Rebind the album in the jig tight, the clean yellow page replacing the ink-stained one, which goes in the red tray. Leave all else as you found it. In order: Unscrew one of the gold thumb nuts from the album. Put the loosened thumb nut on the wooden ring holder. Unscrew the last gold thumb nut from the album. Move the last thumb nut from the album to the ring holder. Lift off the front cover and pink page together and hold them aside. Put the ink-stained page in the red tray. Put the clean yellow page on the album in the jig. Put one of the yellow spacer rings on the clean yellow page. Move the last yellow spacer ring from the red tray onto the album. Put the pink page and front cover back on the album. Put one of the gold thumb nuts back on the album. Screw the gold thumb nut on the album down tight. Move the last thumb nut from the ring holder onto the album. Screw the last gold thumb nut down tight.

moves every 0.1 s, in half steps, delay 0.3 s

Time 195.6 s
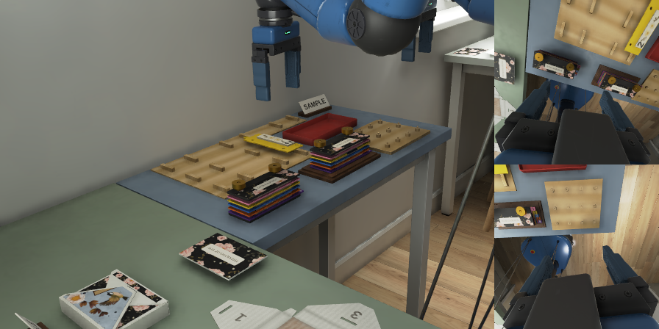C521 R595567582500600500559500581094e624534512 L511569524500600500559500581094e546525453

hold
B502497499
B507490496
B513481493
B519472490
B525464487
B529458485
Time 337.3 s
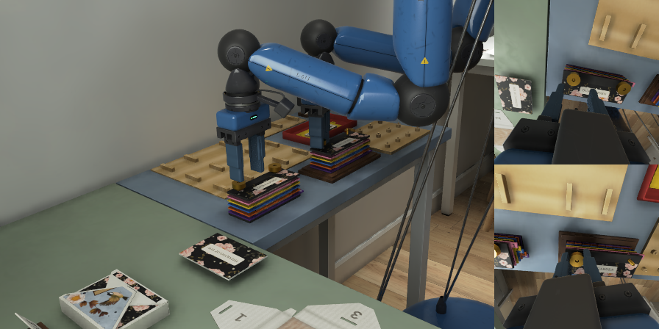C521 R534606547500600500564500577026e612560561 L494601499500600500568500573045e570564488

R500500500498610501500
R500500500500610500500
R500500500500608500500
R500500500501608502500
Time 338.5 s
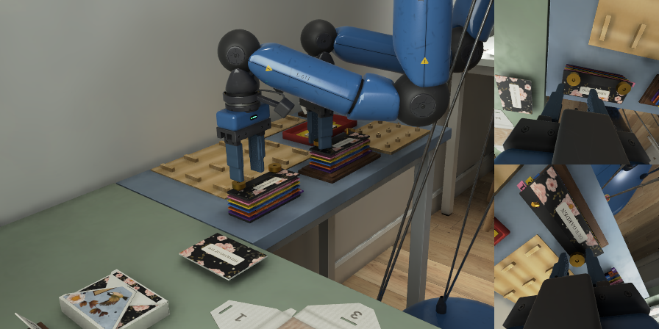C521 R534606547500600499538499408034e612560562 L494601499500600500568500573045e570564488

hold
R500500500501452502500
R500500500501406502500
R500498500500392500500
R500498500500392500500
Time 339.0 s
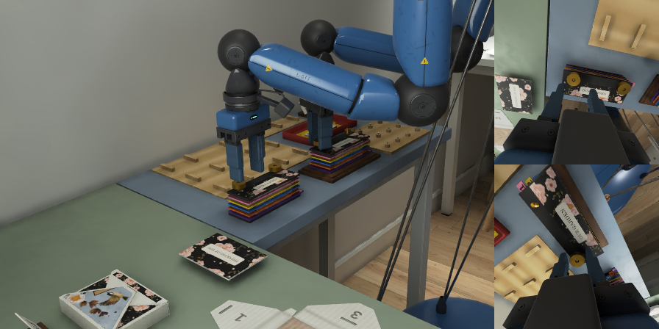C521 R534606547500600500551500414034e612560562 L494601499500600500568500573045e570564488

R500500500500392500500
R500500500502390499500
R500500500500390500500
R500500500500392500500
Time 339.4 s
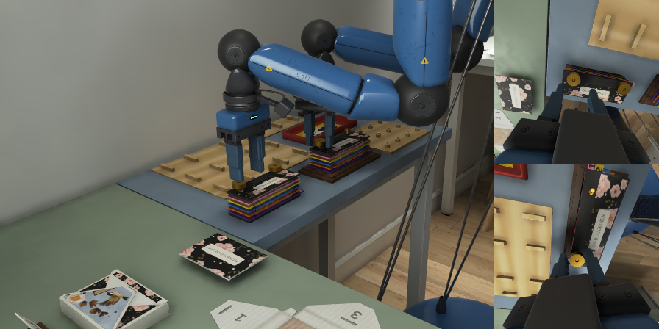C521 R534606547500600500598500480034e612560562 L494601499500600500568500573045e570564488

R500500500500392500500
R502498499500392500500
R500498500500390500500
R500500500500390500500
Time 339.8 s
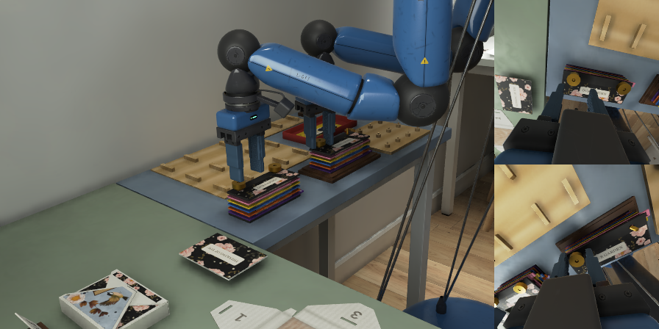C521 R534606547500600500580500559034e612560561 L494601499500600500568500573045e570564488

R500500500500392500500
R500500500500392500500
R500500500500392500500
R500500500500390500500
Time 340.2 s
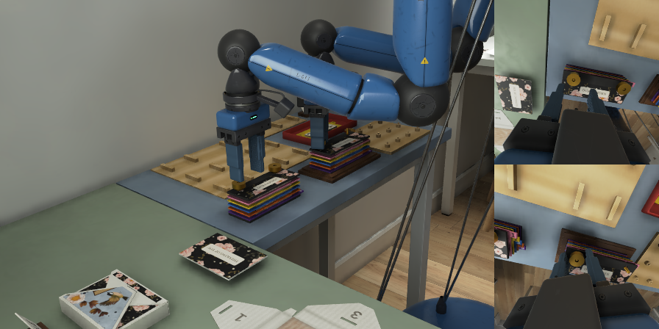C521 R534606547500600500510500600034e612560562 L494601499500600500568500573045e570564488

R500500500500390500500
R500498500500392500500
R500498500501392502500
R500500500501390502500
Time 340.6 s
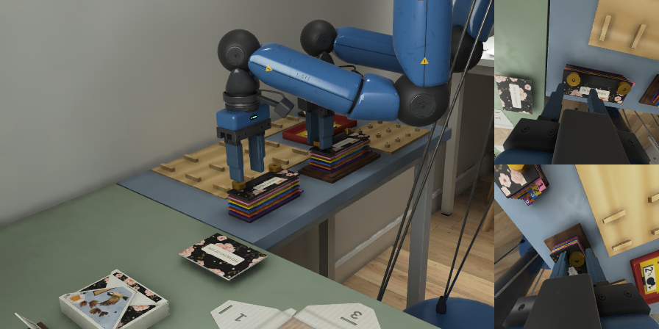C521 R534606547500600500432500574034e612560562 L494601499500600500568500573045e570564488

R502500499500390500500
R502500499500392500500
R500500500500392500500
R500500500500390500500
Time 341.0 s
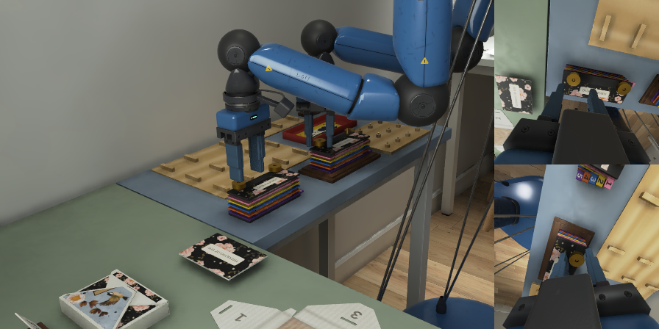C521 R534606547500600500400500499034e612560561 L494601499500600500568500573045e570564488

R500498500500390500500
R501500502500392500500
R500500500500392500500
R500500500500398500500
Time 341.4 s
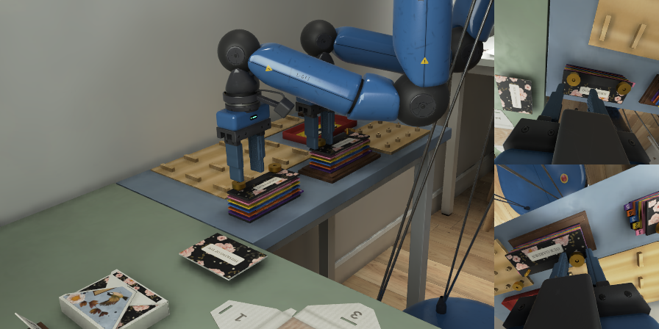C521 R534606547500600500434500425034e612560561 L494601499500600500568500573045e570564488

R500498500501438502500
R500500500500480500500
R500500500500496500500
R500498500500500500466
